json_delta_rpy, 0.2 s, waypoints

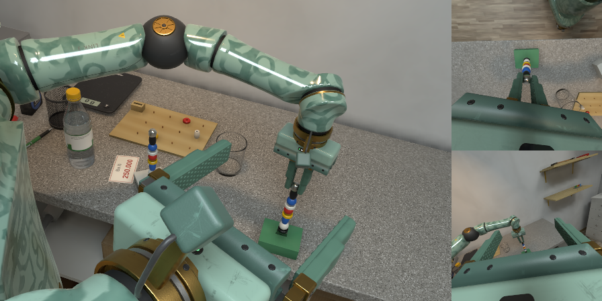R 373 -215 1447, 80 60 -7, 60 -80 -3, 110. L 604 126 1086, -1 -1 -100, -71 71 0, 17. Base. Camera 247 -444 1699, 25 72 -64, 96 -24 11

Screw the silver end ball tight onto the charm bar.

{"right": {"position": {"x": 0.2, "y": -0.5, "z": -0.1}}, "left": {"position": {"x": 0.3, "y": 0.3, "z": -0.5}, "rotation": {"roll": -0.3, "pitch": -0.4, "yaw": -26.1}, "grip": 0.10}, "base": {"forward": -0.1, "left": 0.1, "turn_left": 0.0}}
